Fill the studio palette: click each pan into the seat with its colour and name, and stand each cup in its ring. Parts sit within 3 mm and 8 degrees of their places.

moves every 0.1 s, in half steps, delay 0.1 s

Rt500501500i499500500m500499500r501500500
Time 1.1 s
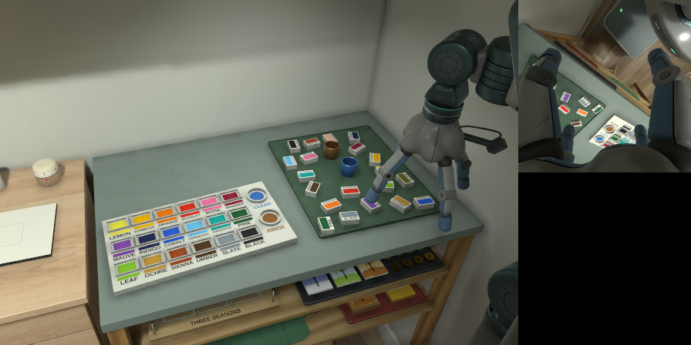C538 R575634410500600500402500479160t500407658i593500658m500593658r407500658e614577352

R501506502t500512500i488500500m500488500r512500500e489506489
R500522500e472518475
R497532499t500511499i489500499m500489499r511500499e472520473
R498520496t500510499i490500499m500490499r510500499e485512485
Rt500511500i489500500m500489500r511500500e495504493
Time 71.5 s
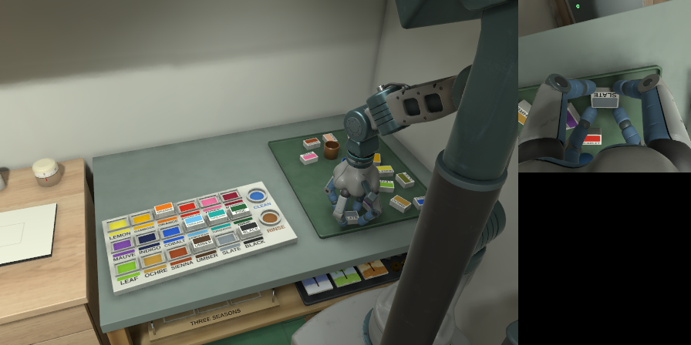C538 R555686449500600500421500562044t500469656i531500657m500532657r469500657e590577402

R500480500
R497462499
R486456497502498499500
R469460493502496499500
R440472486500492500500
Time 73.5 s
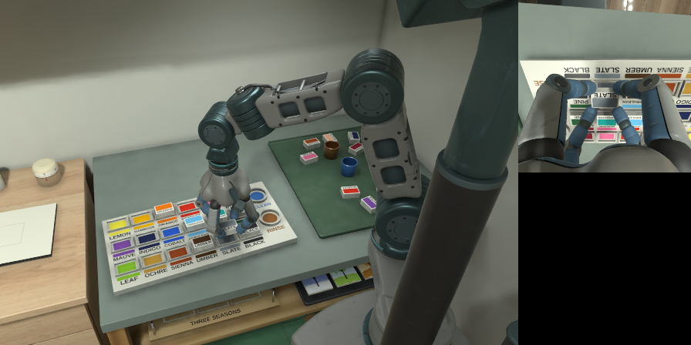C538 R481676429501600501408500539043t500469656i530500656m500531657r469500657e545582412

hold
hold
R503512501499500503500
R503522501
R503526501
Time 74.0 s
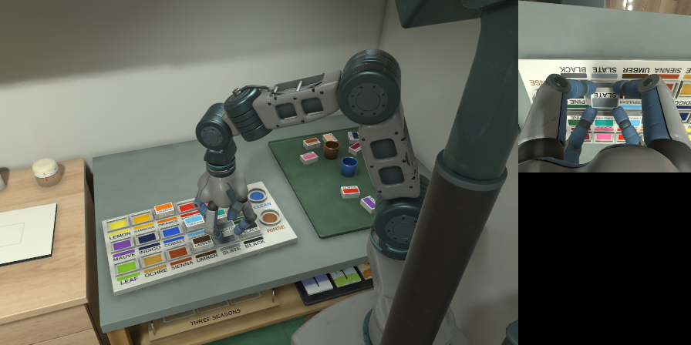C538 R481677429500600500408500538043t500469656i530500656m500531657r469500657e545582412

R500522500
R500516500
R501510502t500507498i488500496m500487495r513500495
Rt500502500i496500499m500496499r505500499
Rt500499500i501500500m500501500r499500500
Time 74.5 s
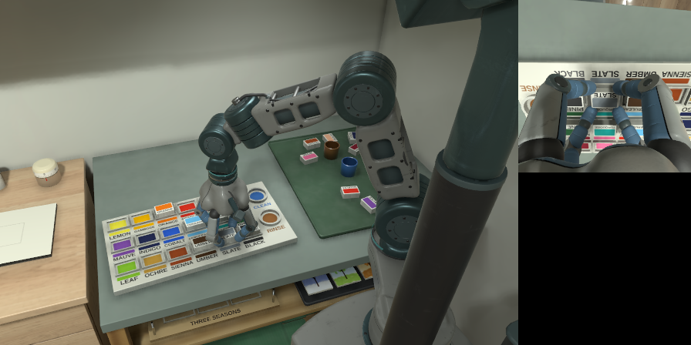C538 R481682429500600500408500538043t500469656i531500657m500531657r469500657e543583413

R500502500t500497500i503500500m500503500r497500500
Rt500496500i504500500m500504500r496500500
Rt500497500
hold
Rt500499500i502500500r498500500
R500496500t500499500i502500500m500501500r498500500
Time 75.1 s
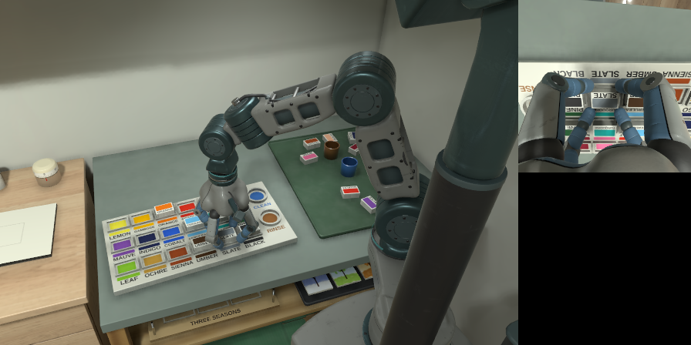C538 R481683429500600500408500539053t500464657i535500657m500536657r465500657e543583413

R500486500t500498500m500501500r498500500
R500476500t500504500i495500500m500495500r506500500
R500480500t500510500i489500500m500489500r512500500
R500488500500502500500t500510500
Rt500511500i489500500m500489500r512500500
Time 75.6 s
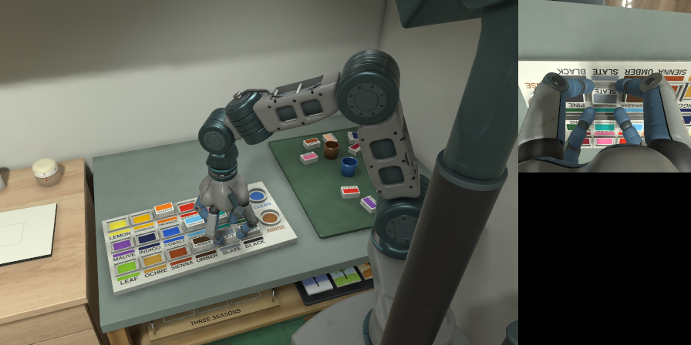C538 R481679429500600500408500539046t500467657i533500657m500533657r468500657e544582413

Rt500501500i498500499m500498499r502500499
R500508500t500504498i492500497m500492497r508500496
R500518500t500504500i496500500m500496500r503500500
R500528500t500503501i498500501m500498501
R500534500i499500502m500499502
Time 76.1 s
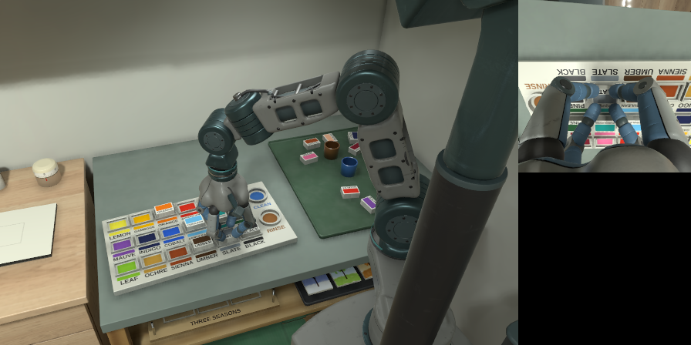C538 R481680429499600500408499539025t500477656i521500656m500521655r479500655e544582413

R500538500t500499501i501500501m500501501
Rt500503499i494500498m500494498r506500498
R500524500t500508497i487500494m500487494r513500494
R500506500t500510496i484500492m500484492r516500492
R496490502
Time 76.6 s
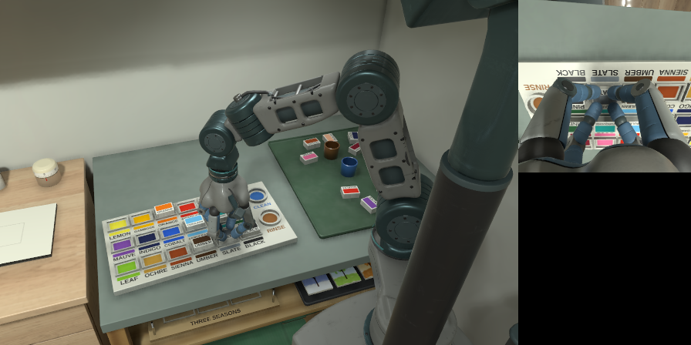C538 R481680429500600500408500539019t500480655i516500655m500517655r484500655e543582413

R498476501i494500497m500493497r506500497
R502474499t500496501i502500500m500501500r498500500
R500482500t500486503i516500504m500514503r484500504
Rt500479504i525500506m500523505r475500506
R500496500t500482503i523500505m500522504r477500505
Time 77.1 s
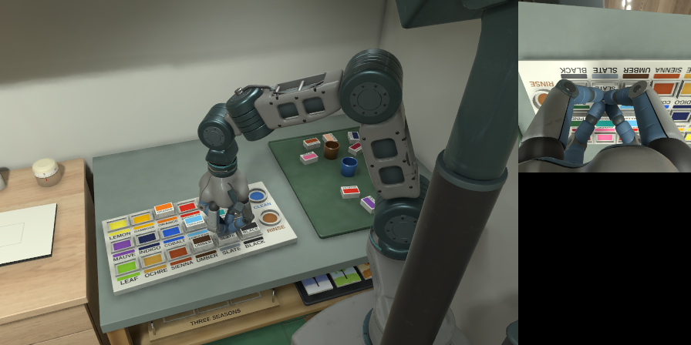C538 R481676429500600500408500539014t500482654i513500652m500515653r487500653e545582412

hold
hold
R500482500r497500500
R501462502
R509458511500508500500
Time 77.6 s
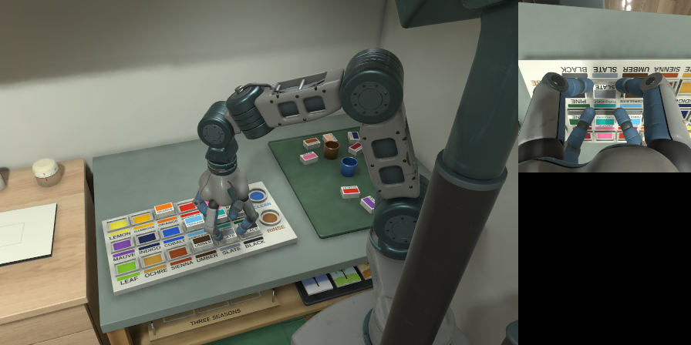C538 R481675429499600500408499539054t500464657i536500657m500536657r464500658e546581412

R520466528500518500500
R538476556500532500500
R554484579499544498500
R566492598499552498500
R571498605500552500500
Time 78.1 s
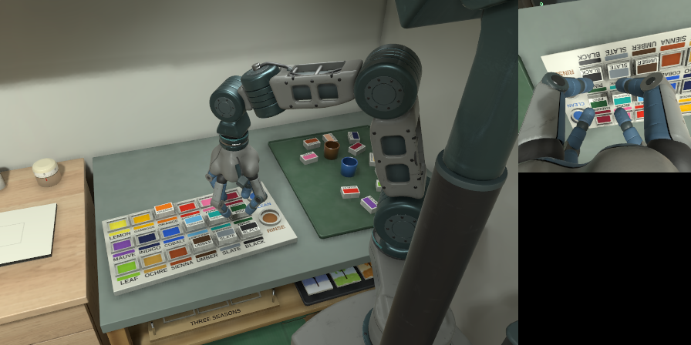C538 R488666440500600500419500559054t500464657i536500657m500536657r464500658e552580414

R574502606500552500500
R574506608500552500500
R573510609500552500500
R573514609502550499500
R574518608502550499500e513522549
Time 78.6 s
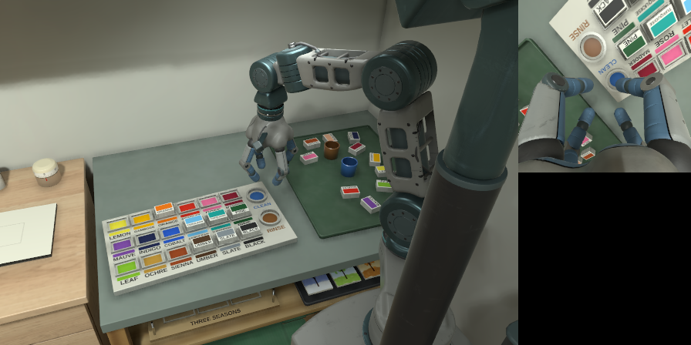C538 R508667469499600499456501590054t500464657i536500657m500536657r464500658e558581422

R574522608502552499500e514528555
R574524608502552499500
R571524605502552499500
R562524593502552499500
R551522576502550499500
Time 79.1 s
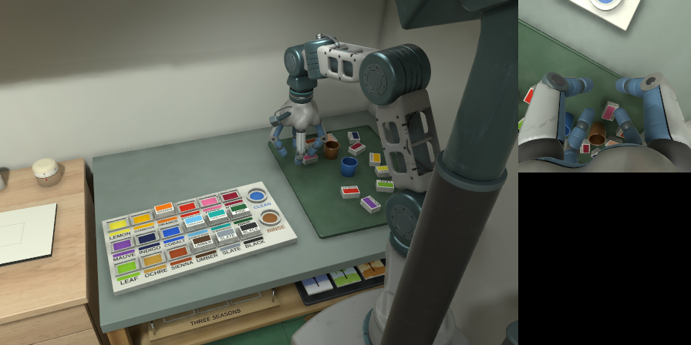C538 R527673498500600499502501600054t500464657i536500657m500537657r464500658e561588437

R535518553502536499500
R520514533502522499500
R508508514502512499500
hold
R498500501
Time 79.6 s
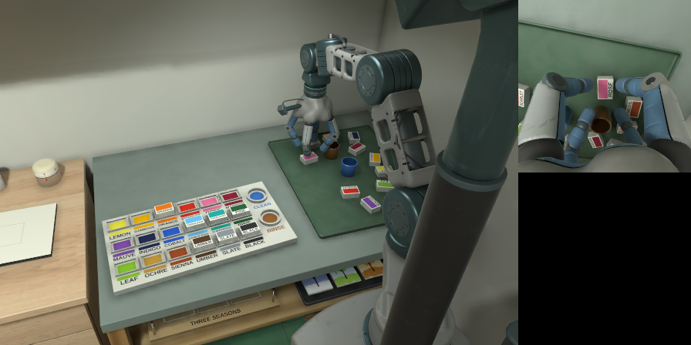C538 R536677511500600499532501595054t500464657i536500657m500537657r464500658e561594446

hold
R500504500
R499516498501498502500
R497530499
R498534501
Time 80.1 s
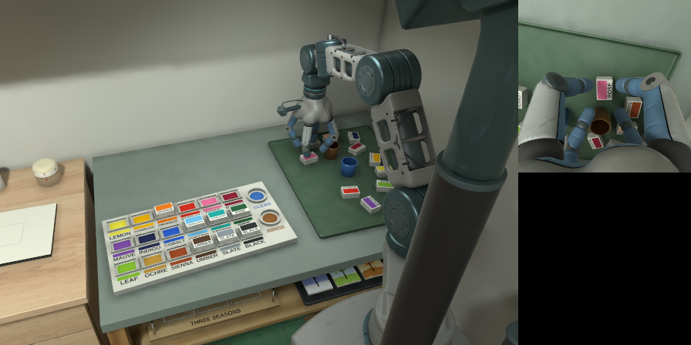C538 R536679511500600500532500595054t500464657i536500657m500537657r464500658e561594446

R498532501
R500524500
R502516499
R500508500
R499504498t500505500i495500500m500496500r505500500
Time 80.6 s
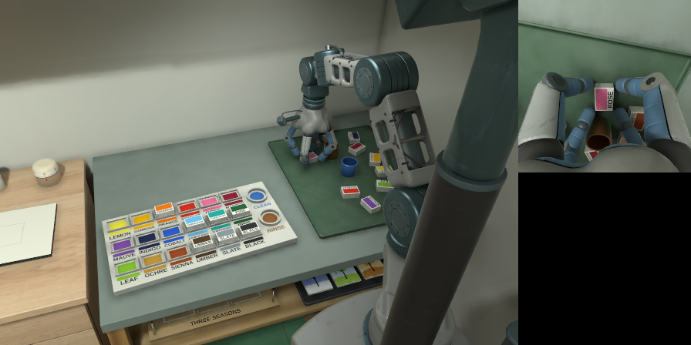C538 R535686511500600500531500595054t500464657i536500657m500537657r464500658e561596448

hold
R500500500i495500500m500496500r505500500
Rt500500501i499500500m500496500r505500500
Rt500503499i495500498m500496499r505500498
Rt500508497i488500495m500489496r511500495
Rt500513495i481500492m500483493r518500492
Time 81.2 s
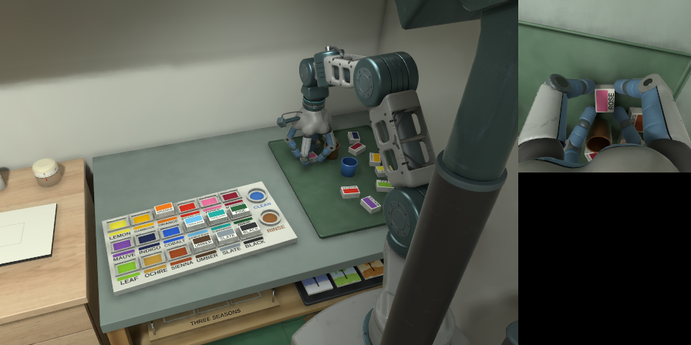C538 R535686511500600500531500595047t500467658i533500658m500533658r468500658e561596448

Rm500482493
R500496500i482500493
R500478500
R499458498502498499500
R493454494502488499500
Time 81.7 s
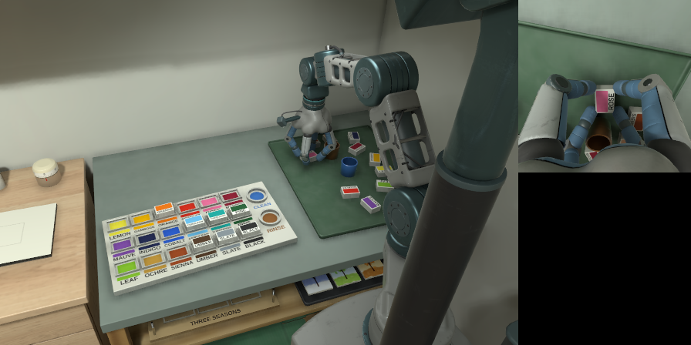C538 R535685511500600500531500595043t500469657i531500657m500531657r469500657e561595448

R484460487500476500500
R468472479500454500500
R454482467499434498500
R442492459499424498500
R436498455500422500500e483496481
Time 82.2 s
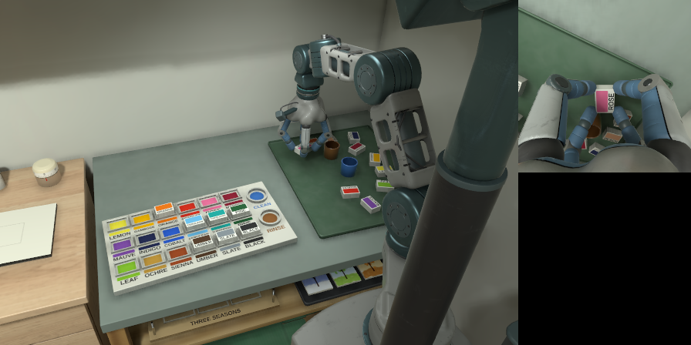C538 R529676506500600501499499600043t500469657i531500657m500531657r469500657e559592443

R436500455500424500500
R440500453500424500500
R436500455498424501500
R436500455498424501500
R438500454499424498500
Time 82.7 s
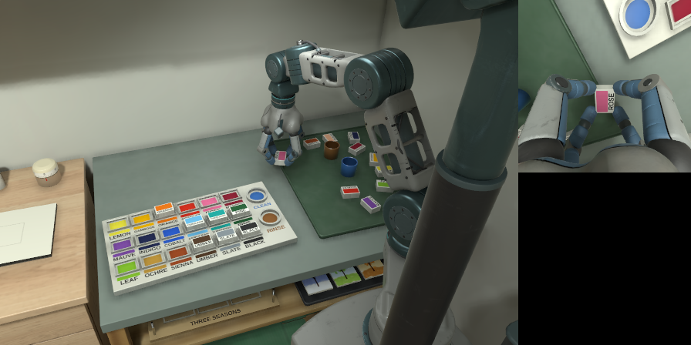C538 R512675494500600501434499575043t500469657i531500657m500531657r469500657e554591437

R438500454500424500500
R435500453500424500500
R439500456500424500500
R436500455500422500500
R436500455500422500500
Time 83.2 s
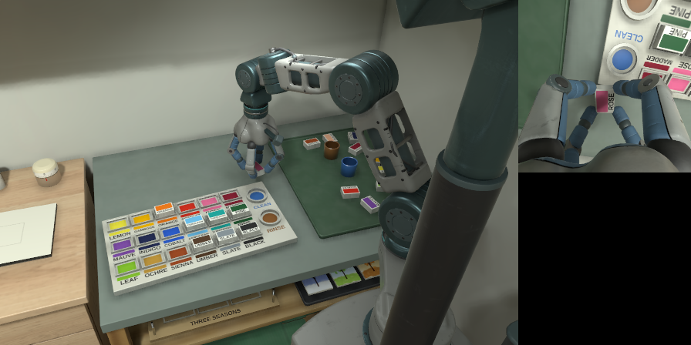C538 R496675482500600500401500514043t500469657i531500657m500531657r469500657e546590433

R436500455500424500500
R436500455500424500500e467510488
R436500455500424500500e467514488
R441500455500424500500
R447500459500424500500
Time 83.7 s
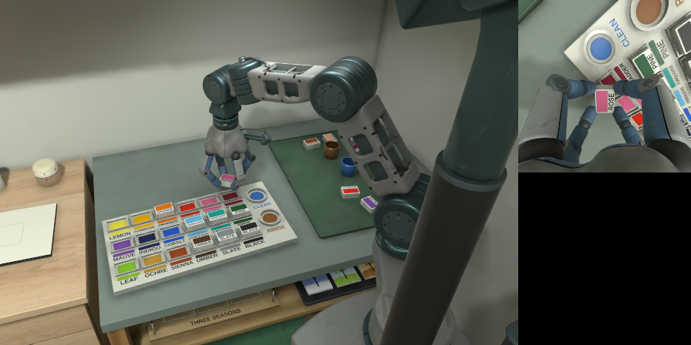C538 R479676469500600500416500445043t500469657i531500657m500531657r469500657e537593430

R454502467500426500500
R469504478501444502500
R482504488501464502500
R493504494500482500500
hold
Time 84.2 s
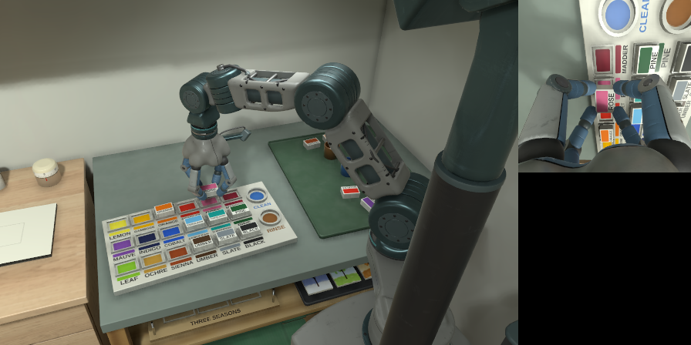C538 R468676462500600500459500409043t500469657i531500657m500531657r469500657e530594427

hold
hold
hold
R499512503500502500500
R499524503
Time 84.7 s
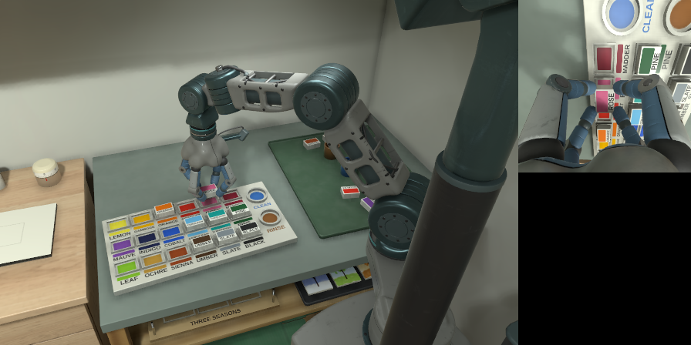C538 R468677461500600500461500408043t500469657i531500657m500531657r469500657e530594427

R501528502500502500500
R500522500
R500514500
R500510500t500508497i487499496m501487496r512499496
Rt500503499i496500499m500496499r504500499
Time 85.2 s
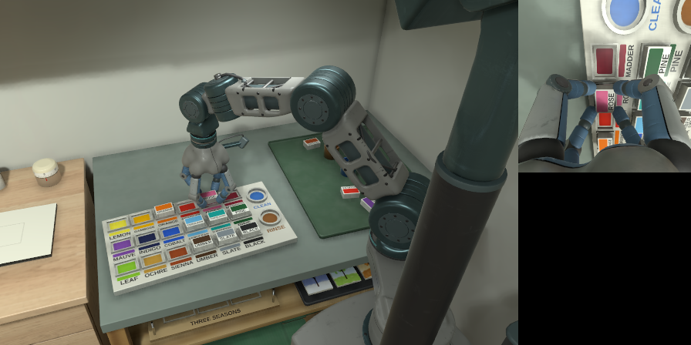C538 R468682462500600500460500408043t500469657i531500657m500531657r469500657e529596428

R500502500t500499500i501500500m500501500r499500500
Rt500497500i503500500m500503500r497500500
Rt500496500i504500500m500504500r496500500
hold
hold
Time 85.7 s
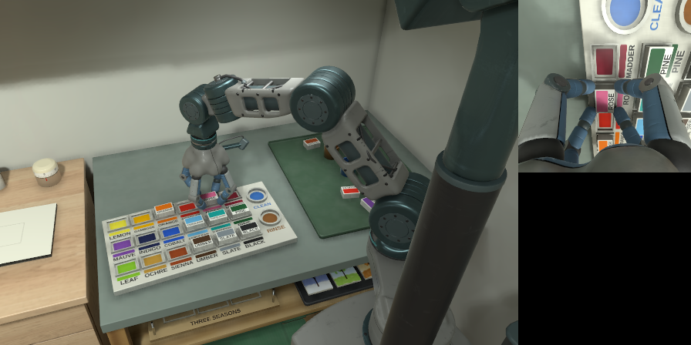C538 R468683462500600500460500408049t500466657i534500657m500534657r466500657e529596428

Rt500498500r498500500
R500496500i501500500
R500484500i501500500m500501500
R500472500t500505500i494500500m500495500r505500500
R500476500t500511500i488500500m500489500r511500500
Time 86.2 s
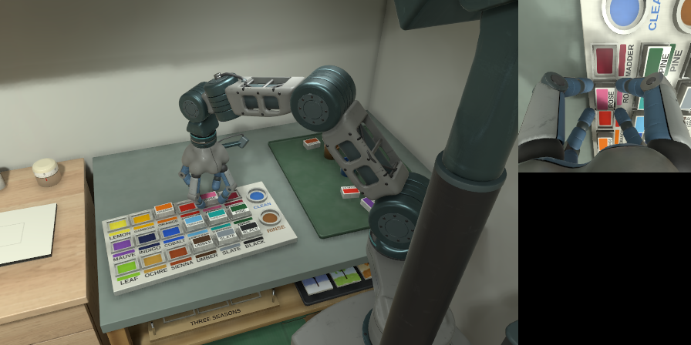C538 R468681462500600500460500408054t500463657i536500657m500537657r464500657e529596428

R500486500t500511500i488500500m500489500r511500500
Rt500511500i488500500m500488500r511500500
R500500500t500501500i497500499m500497499r503500499
R500510500t500505498i491500496m500491496r509500496
R500520500t500501500i498500500m500498500r501500500
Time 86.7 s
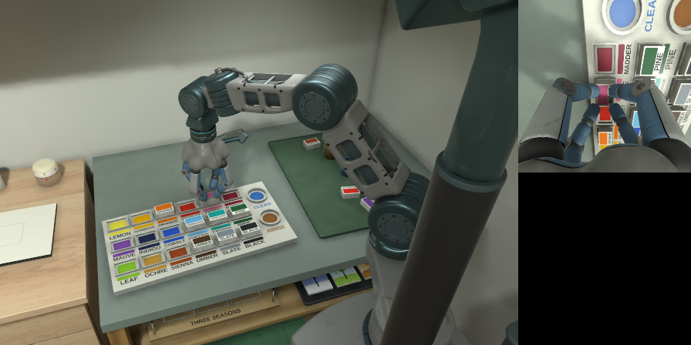C538 R468679462500600500460500408029t500476657i523500657m500524657r476500657e529595428

R500528500t500506499i492500498m500492498r507500498
R499532498t500508497i488500495m500489495r511500495
R499538498t500510495i485500492m500485493r515500493
R498534494t500508497i489500494
R495514489i494500497m500494497r506500497
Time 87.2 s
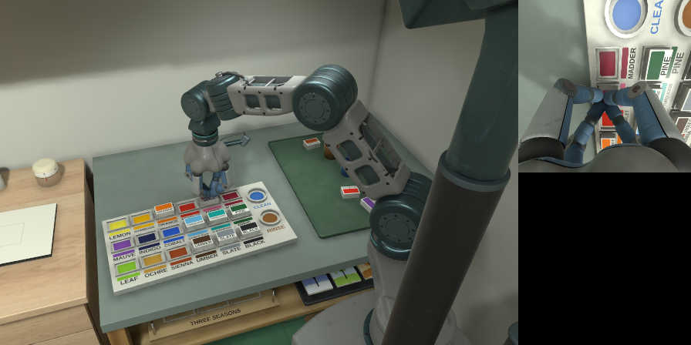C538 R469681463499600502459501409008t500484652i510500651m500511652r489500651e529595428

R495494489t500503500r504500498
R497482493497498499500t500502500
R499474498
R501476502t500496501i502500500m500501500r497500500
R501482502t500485504i516500504m500514504r484500505
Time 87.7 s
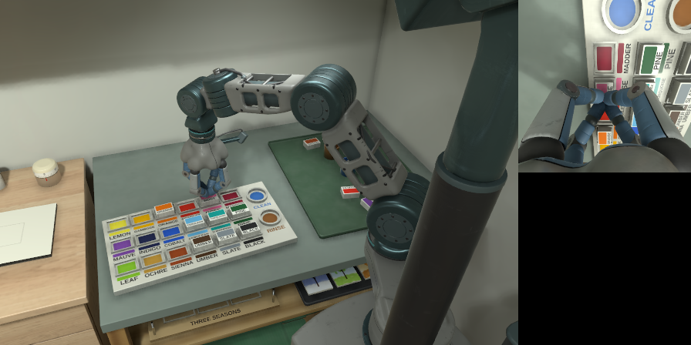C538 R468678461500600501461501408006t500486653i510500652m500512652r489500651e529595427

R503490501t500479505i525500506m500523506r476500506
Rt500482504i523500505m500522505r478500505
Rt500490501
hold
Ri503500500
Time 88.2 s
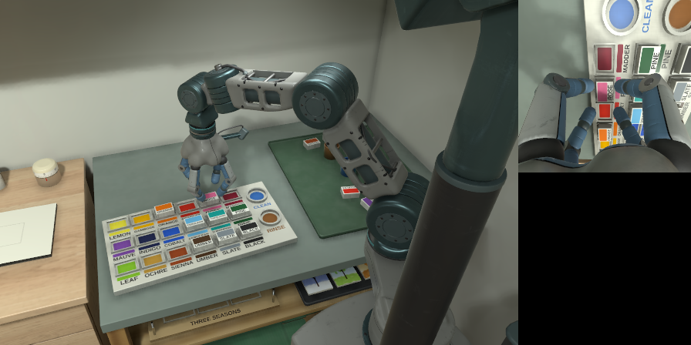C538 R468676462500600500461500408052t500464658i534500658m500535658r465500657e529594427

R498498501
R498482501
R502464499
R514458498500506500500
R532464498500516500500
R560474499500528500500
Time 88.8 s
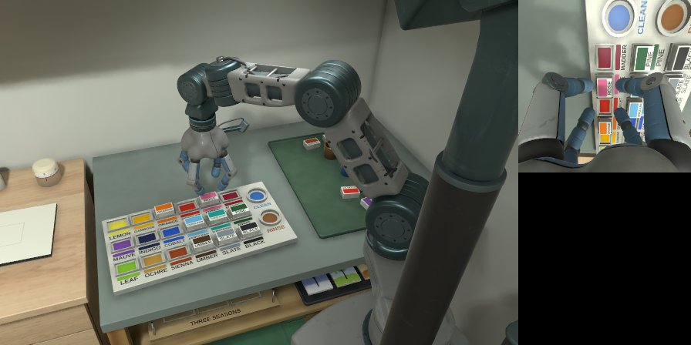C538 R469670462500600500459500409053t500464657i536500658m500536658r464500657e531592427

R588484499500538500500e577478488
R608492499498544501500e591472484
R617498500498546501500e593470479
R618500499497546499500e592474475
R620500498499544498500
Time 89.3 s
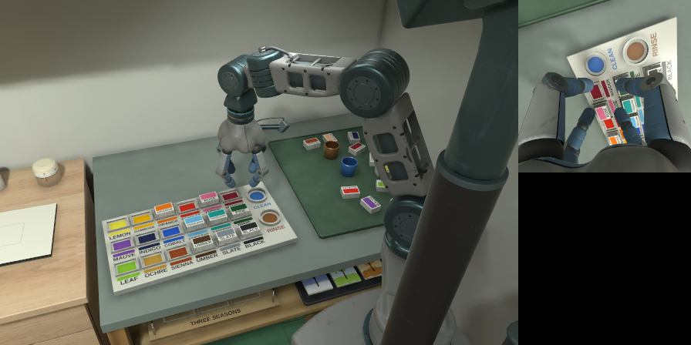C538 R492666462499600501430500428053t500464657i536500658m500536658r464500657e551585422

R620502498500544500500
R618506499499544498500
R618510499497544499500
R620514498497546499500
R620516498499546498500
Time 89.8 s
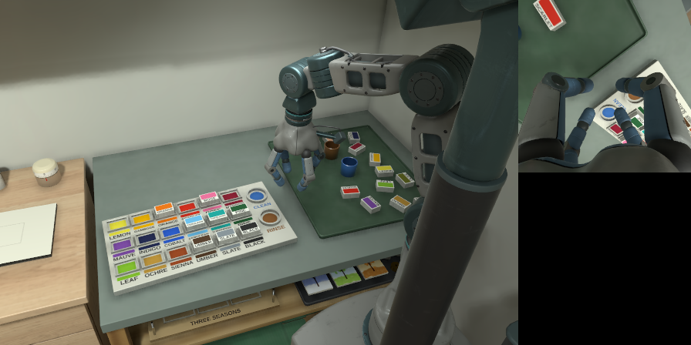C538 R524667462499600500407500462053t500464657i536500658m500536658r464500657e574580414

R618520499500544500500
R618524499500544500500
R618524497499544498500
R602524497499544498500
R584522498500542500500
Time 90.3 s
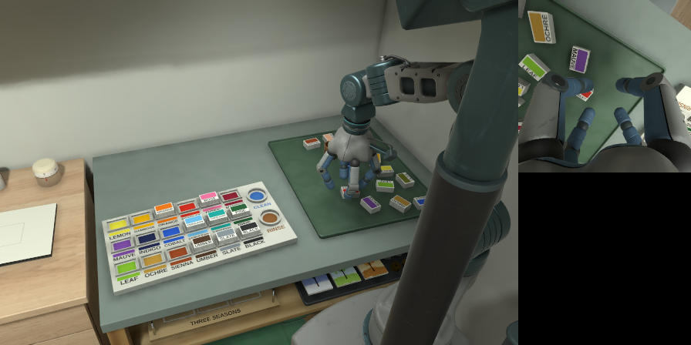C538 R556673461499600500400499504053t500464657i536500658m500536658r464500657e590578405

R558520500500534500500
R537514500499522498500
R515508500
hold
R500500500500500500500
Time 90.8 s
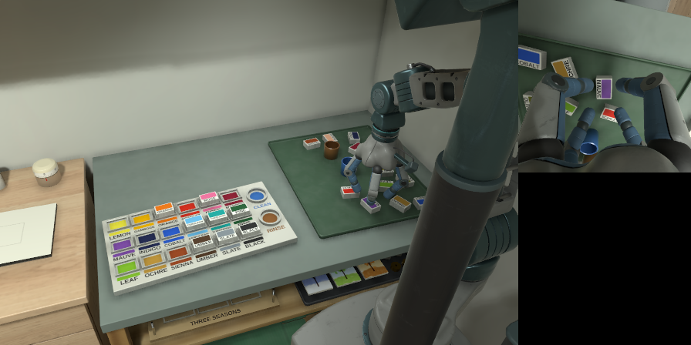C538 R570677461500600500404500529053t500464657i536500658m500536658r464500657e594578402

hold
hold
R502514499
R501530497
R501534497
R502530499
